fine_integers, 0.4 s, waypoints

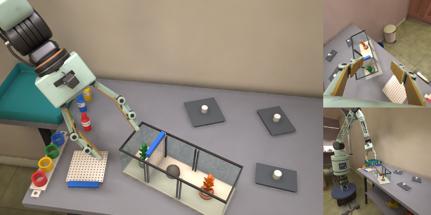R 638 277 1002, 56 -20 -80, -70 -63 -34, 110. Base. Camera 830 -215 1653, -9 69 -72, 99 13 0
63818,27716,100215,-25961,13096,-9569,11027,0,0,0

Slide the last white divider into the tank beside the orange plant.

57551,24270,95329,-24564,16446,-3504,11027,9,-1,-1
